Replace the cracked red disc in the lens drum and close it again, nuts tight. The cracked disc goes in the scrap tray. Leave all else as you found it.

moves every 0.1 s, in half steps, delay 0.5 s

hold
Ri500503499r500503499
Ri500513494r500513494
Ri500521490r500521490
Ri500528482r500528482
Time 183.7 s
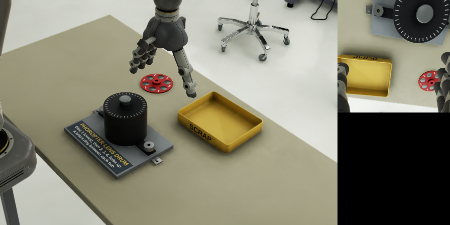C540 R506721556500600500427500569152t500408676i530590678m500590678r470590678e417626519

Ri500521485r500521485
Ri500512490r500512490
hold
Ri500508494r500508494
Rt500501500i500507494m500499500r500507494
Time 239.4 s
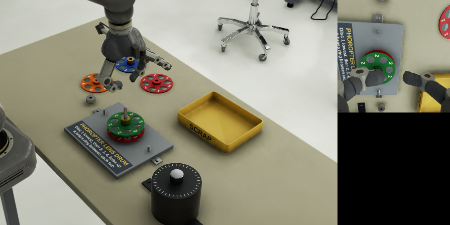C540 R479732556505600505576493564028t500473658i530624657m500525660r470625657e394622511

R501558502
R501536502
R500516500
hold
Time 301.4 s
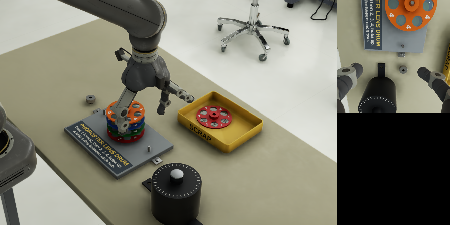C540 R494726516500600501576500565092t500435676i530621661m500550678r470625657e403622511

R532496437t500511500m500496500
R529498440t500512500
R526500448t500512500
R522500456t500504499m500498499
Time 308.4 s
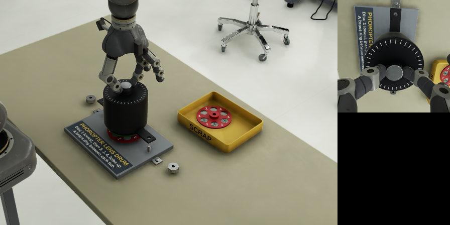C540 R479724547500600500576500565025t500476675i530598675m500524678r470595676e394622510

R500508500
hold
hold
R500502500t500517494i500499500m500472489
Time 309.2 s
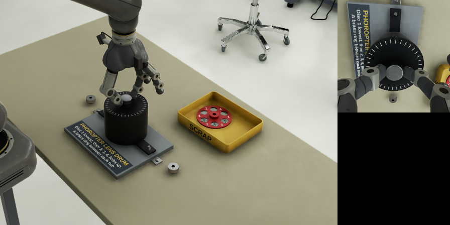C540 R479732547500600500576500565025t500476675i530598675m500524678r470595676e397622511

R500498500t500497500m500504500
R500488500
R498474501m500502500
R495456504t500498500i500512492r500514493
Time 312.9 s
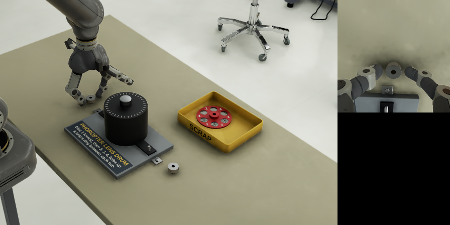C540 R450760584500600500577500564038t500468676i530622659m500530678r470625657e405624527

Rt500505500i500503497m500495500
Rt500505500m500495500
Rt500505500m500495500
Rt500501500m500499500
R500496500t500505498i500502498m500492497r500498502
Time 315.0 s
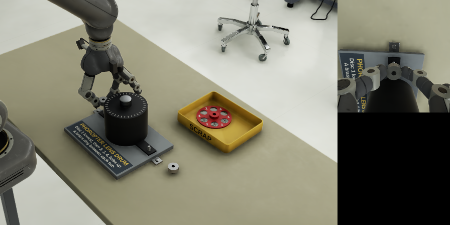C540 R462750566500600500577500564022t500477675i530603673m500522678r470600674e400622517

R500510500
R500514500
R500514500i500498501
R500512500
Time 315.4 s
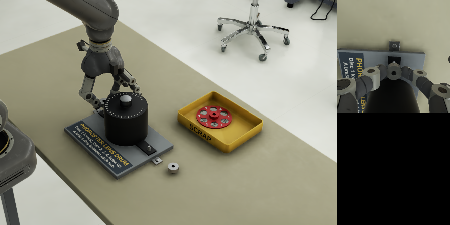C540 R462750566500600500577500564022t500477675i530599674m500522678r470598675e400622517

R500512500
R500508500
hold
R500500500
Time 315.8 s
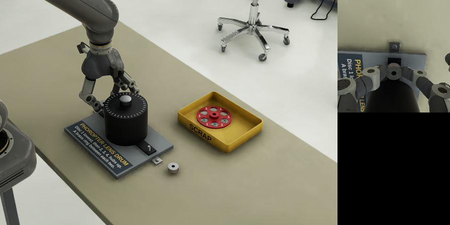C540 R462753566500600500577500564022t500477675i530596676m500522678r470597676e401622518

hold
hold
R500502500t500505498m500491497
R500504500t500501500m500499500
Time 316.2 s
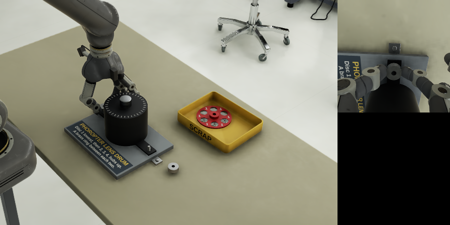C540 R462755566500600500577500564022t500477675i530594676m500522678r470597676e402623519

Rt500498500m500501500
Rt500498500m500503500
Rt500496500m500504500
R498500501497500499500m500504500
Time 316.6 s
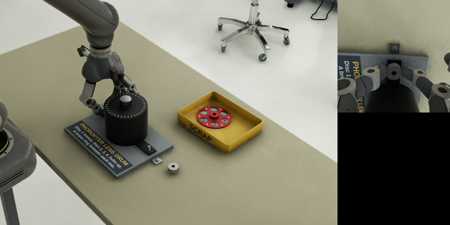C540 R462755566500600500577500564022t500477676i530594676m500522678r470597676e402623519

R498498501489500489500
R497498503480500483500i500515492r500514492
R496498506474500479500t500499500i500519489r500517490
R498500512476500480500t500499500i500524485r500516490
R508500529486500487500i500516489r500514490
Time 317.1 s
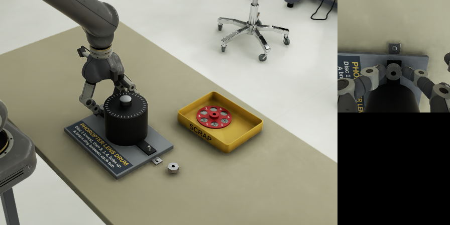C540 R462755566500600500577500564029t500473676i530594676m500525678r470597676e402623519

R519500549i500512491r500512490
R520500552r500510492
R520500546t500507499
R525500522t500510498
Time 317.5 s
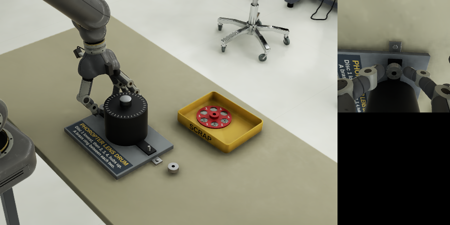C540 R462755567513598484577500564033t500471676i530608669m500527678r470609669e402623523

R525500498t500509498
R521500478t500503499i500501499
R520500459
R512500447t500496501
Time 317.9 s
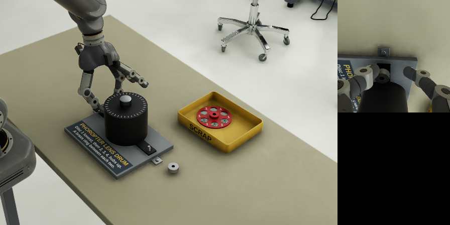C540 R464755576516597480577500564040t500463677i530623659m500527678r470623659e407625530

R501504441t500491503
R488506451t500485505
R477506471t500481506
R471506497t500479506
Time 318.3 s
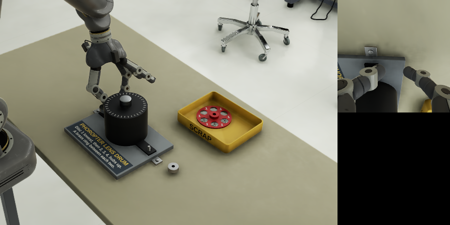C540 R469755576517597481577500564027t500477674i530623658m500527678r470624657e408625530

R469506520t500483504
R476504541t500490502
R485500552t500497500
R498500551t500503499
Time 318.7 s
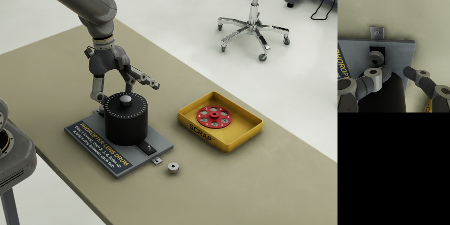C540 R471754566517597481577500564023t500480673i530624658m500527678r470624657e405624525

R509500542t500509498
R518500523t500513498
R522498501t500514498
R524498479t500513498
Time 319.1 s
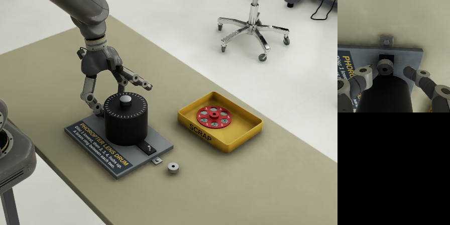C540 R465755570517597480577500564047t500457678i530624658m500527678r470624657e406624527

R527498456t500512498
R521500437t500506499
R506502437t500497501
R487504453t500490503
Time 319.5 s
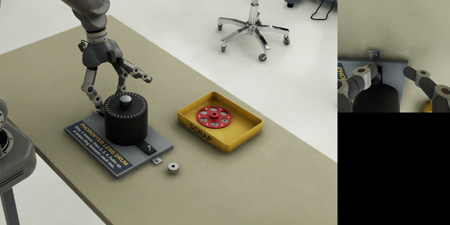C540 R466755578516597480577500564042t500461677i530624658m500527678r470624657e408625531

R478504474t500486504
R472504497t500483505
R469504520t500483504
R471504543t500485504
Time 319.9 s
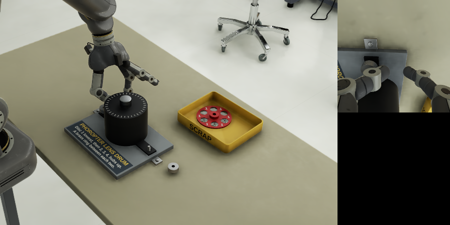C540 R471754570517597481577499564020t500484672i530624657m500527678r470624657e407624527

R482506560
R498504555t500502500
R511500541t500508499
R520500522t500511498
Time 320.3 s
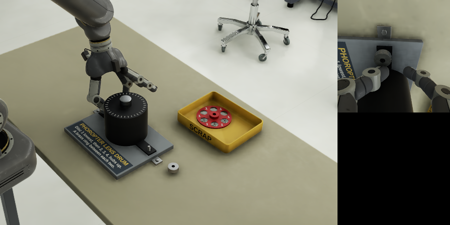C540 R468754565517597480577500564030t500473675i530624657m500527678r470624657e404623525

R525500502t500512498
R526500478t500512498
R527498456t500512498
R519498438t500505499
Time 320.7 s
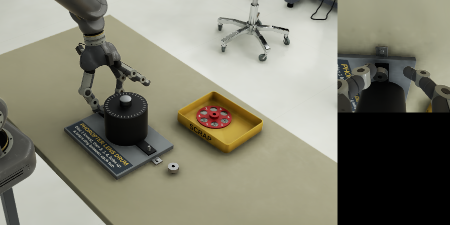C540 R465755576517596480577500564046t500457678i530624657m500527678r470624657e407625530

R502500438t500497501
R487504453t500491503
R477504473t500487504
R472504497t500485504
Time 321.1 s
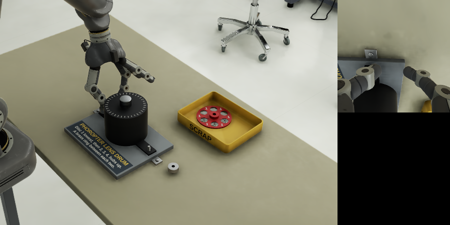C540 R469755577517597481577499564030t500474675i530624657m500527678r470624657e408625530

R471504519t500485504
R474504541t500488503
R483504557
R498502557t500502500
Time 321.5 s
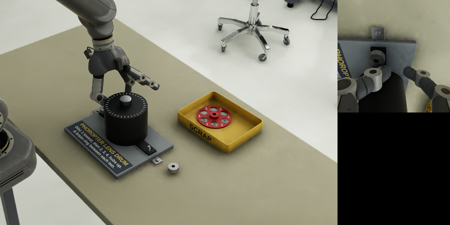C540 R470754566517597481577499564022t500481673i530624657m500527678r470624657e405624525

R513502545t500508499
R521502524t500511498
R525500502t500512498
R526500478t500510498
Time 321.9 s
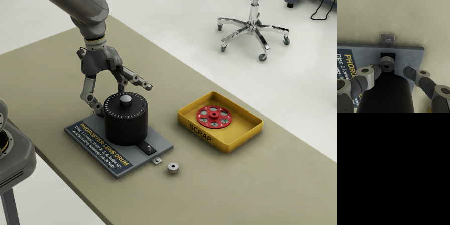C540 R465754570517597480577500564044t500460678i530624657m500527678r470624657e405624527

R525500457t500508498
R514500442
R499500442
R487502453t500491503
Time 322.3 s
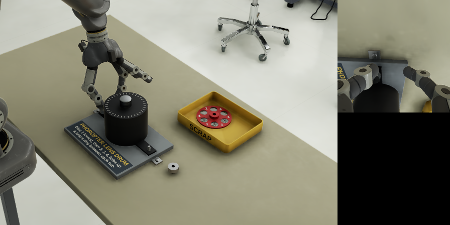C540 R467755578516597480577500564040t500464677i530624657m500527678r470624657e409625531

R475502467t500486504
R471504493t500484505
R469504513t500485504
R465504515t500487503
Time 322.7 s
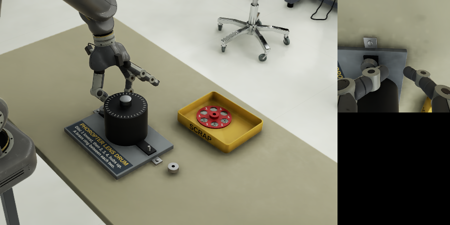C540 R471754570517597481577499564022t500482672i530624657m500527678r470624657e407624527

R466506506t500491502
R480504500t500497501
R495500498t500504500
Rt500506499
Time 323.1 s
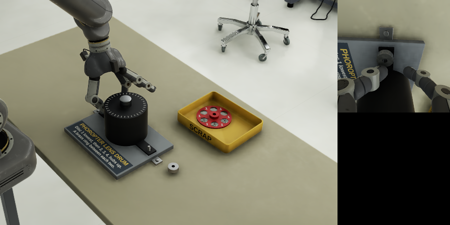C540 R468754565517597480577500564029t500474674i530624657m500527678r470624657e404623524

hold
R502500504t500504499r500501499
R510500524i500501499
R520500546
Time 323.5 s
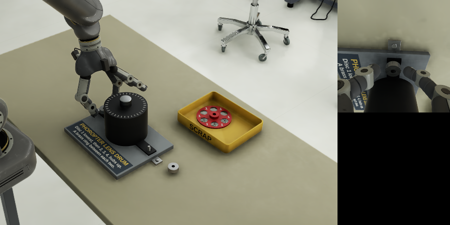C540 R462755567517597480577500564040t500464677i530624657m500527678r470624657e402623523

R522500556
R524500555t500508498
R528500536t500513498
R525502507t500510498
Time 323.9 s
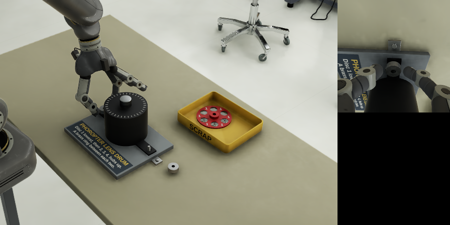C540 R462755568517597480577500564035t500469676i530624657m500527678r470624657e404623525

R519500479t500503500
R513498460t500499500
R505498446
R496502434t500494501
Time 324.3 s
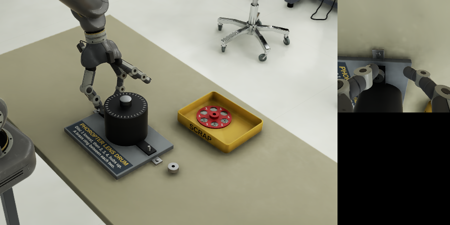C540 R466755579516597480577500564037t500467676i530625657m500527678r470625657e409626532

R486506441t500488504
R475508456498498501500t500482506
R469506494498484501500t500483505
R470502521500468500500t500493502
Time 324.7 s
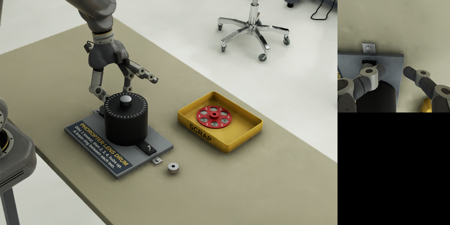C540 R471754574517597481577499564026t500478674i530625657m500527678r470625657e408625528

R472502516500464500500t500501500
R477504501500466500500t500504499
R486504497500478500500
hold
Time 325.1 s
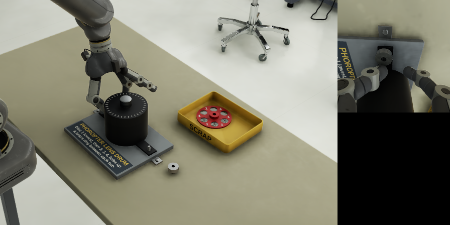C540 R467755564517597481575500566033t500471676i530625657m500527678r470625657e403623523

hold
hold
R499504498t500505500m500496500
R500508500t500506500m500495500
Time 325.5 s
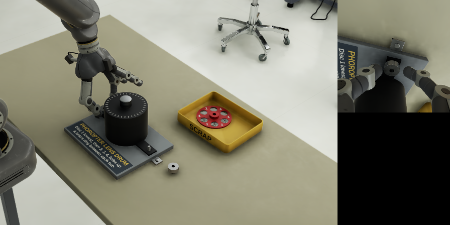C540 R462756566521597486556500583035t500468677i530625657m500527678r470625657e400622520

Rm500495500
Rt500506500m500495500
Rt500501500m500495500
Rt500507498i500499501m500490497r500499501
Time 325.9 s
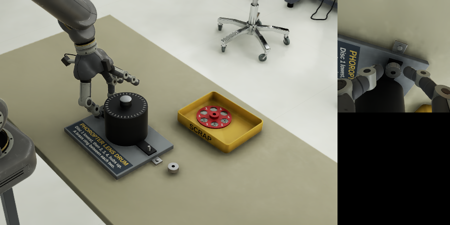C540 R462756567522597486555500584034t500470676i530625657m500527678r470625657e400622520

Rt500520492i500494505m500471487r500494505
Rt500532484i500493506m500455473r500493506
Rt500535482i500493506m500451469r500493506
R502500499500502500500t500535482i500492506m500451469r500492506
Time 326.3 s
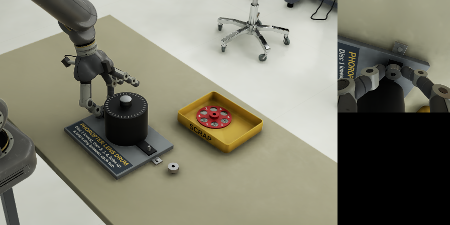C540 R462757567522597486555500584025t500475677i530625657m500523679r470625657e400623520

R502498499500516500500i500492506r500492506
R503498501500530500500i500492506r500492506
R501498502498536501500i500492505r500492505
R501498502498538501500i500492505m500451470r500492505
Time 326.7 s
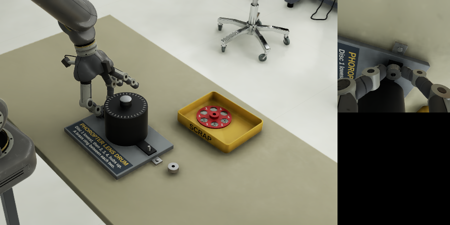C540 R462757567521597486555500583020t500477675i530619662m500520677r470619662e400623521

R501498502500538500500i500492505r500492505
R500498500500536500500i500492505r500492505
R502498499500524500500
hold
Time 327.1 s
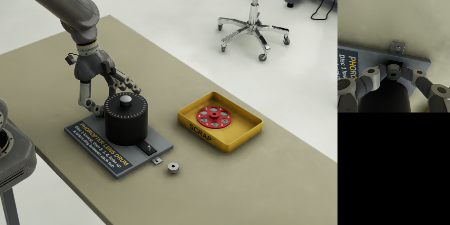C540 R462757567518597482570500572020t500477675i530610668m500520677r470610668e402623523

hold
R502500495500498500500t500526489m500462480
R502500495500496500500t500509497m500486495r500501500
Rt500499500i500501500m500501500
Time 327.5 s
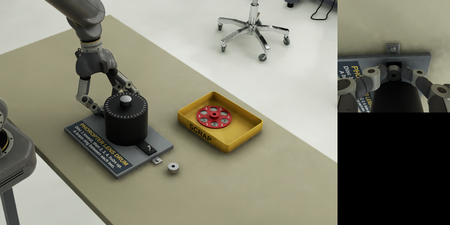C540 R462757567514597478585500553019t500478675i530601674m500520677r470601674e405624526

R504500494498498501500t500498500m500502500
Rt500497500m500502500
R503498497t500496500m500503500
R499488498t500493500i500511492m500507500r500507495
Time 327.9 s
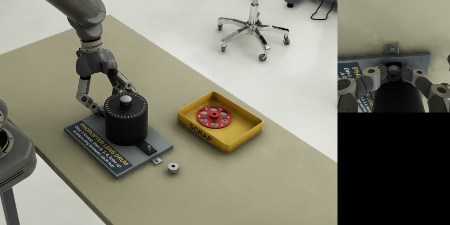C540 R462757567514597479584500554019t500477675i530599675m500520677r470600675e404624526

R499474498t500493500i500513491m500507500r500517488
R499452498t500496500m500505500r500516489
R502432499i500514490r500513491
R506418493i500512490r500511491
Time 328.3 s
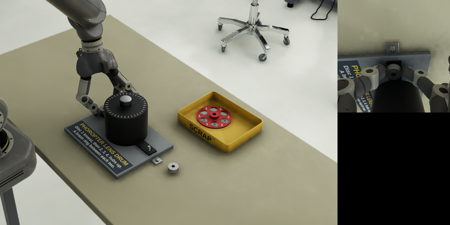C540 R462756567514597478584500555027t500473676i530601675m500524678r470601675e405624526

R513412486501500502500i500510492
R524412475503498501500
R533420464503498503500i500503497r500505496
R545440448504498505500
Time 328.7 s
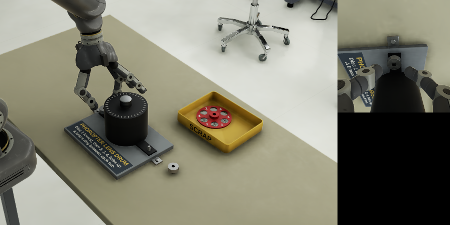C540 R462746566514597479584500555039t500468676i530614666m500530678r470617664e400622520

R561462435505496507500
R567480428505496507500r500501499
R570494424507496506500
R567506423507496506500
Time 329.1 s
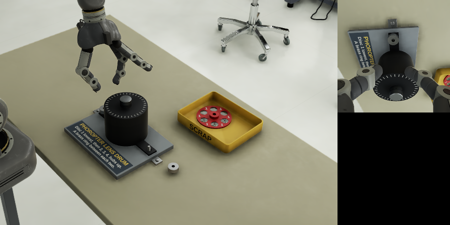C540 R467727561513597481583499556039t500468676i530624658m500530678r470621660e392622510

R567516423507496506500
R565530429508496503500
R561542433508496503500
R558552436506496504500
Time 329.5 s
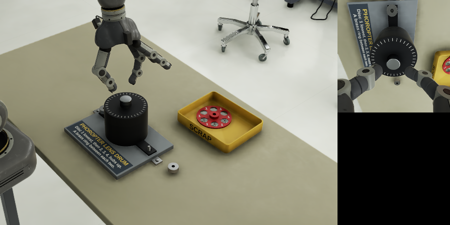C540 R481721546509599487581501559039t500468676i530624657m500530678r470625657e393622509

R557560439506496504500
R555562440506496504500
R552560443505496502500
R541560454504498500500
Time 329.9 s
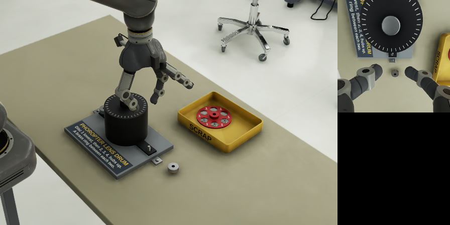C540 R495728530504600494579501561039t500468676i530624657m500530678r470625657e403622514

R528558469504498500500
R513544486
R506528498
R498514501
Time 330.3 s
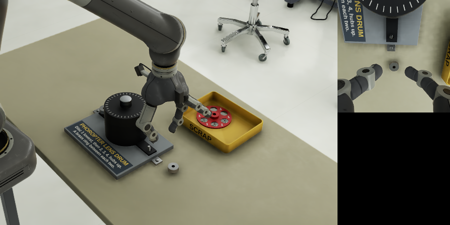C540 R508741516500600498577501564039t500468676i530624657m500530678r470625657e420626519

hold
hold
hold
R501508502
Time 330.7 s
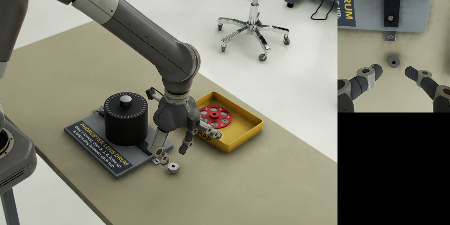C540 R512751512500600500576500564039t500468676i530624657m500530678r470625657e429630521

R500516500
R502528499
R502534499
R500530500
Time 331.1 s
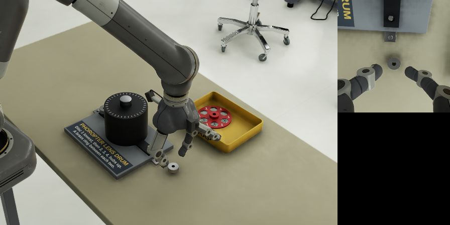C540 R512752512500600500576500564039t500468676i530624657m500530678r470625657e428629521

R498520501
hold
R500502500
hold
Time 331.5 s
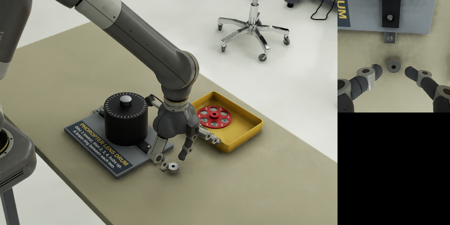C540 R512758512500600500576500564039t500468676i530624657m500530678r470625657e432631522

hold
R500502500t500504500m500496500e502502510
R500504500t500505500e504502509
R498504501m500495500
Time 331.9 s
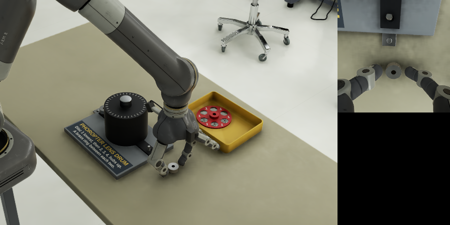C540 R512760512500600500576500564039t500468676i530624657m500530678r470625657e433632522

Rt500505500m500496500
Rt500505500m500496500
Rm500496500
R500496500t500504500m500496500
R500492500t500501500m500498500
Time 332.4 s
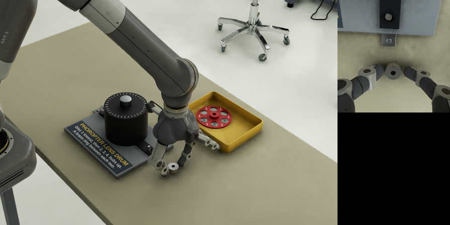C540 R512761512500600500576500564032t500472676i530624657m500526678r470625657e434632523

R500486500t500505498i500497503m500491497r500497503
R500478500t500509496i500494505m500485494r500493506
R500466500t500511496i500493506m500482493r500493506
R500456500t500511496i500492506r500492506
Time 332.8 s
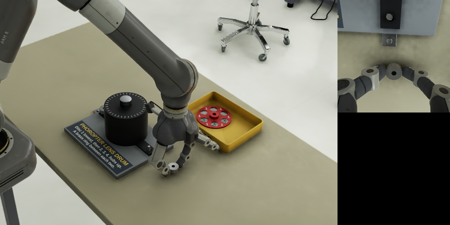C540 R512761512500600500576500564025t500475676i530624657m500523678r470625657e433632523

R497452503i500492506r500492506
R492456508i500492506r500492506
R478468520i500492505r500492505
R465482535i500492505r500492505
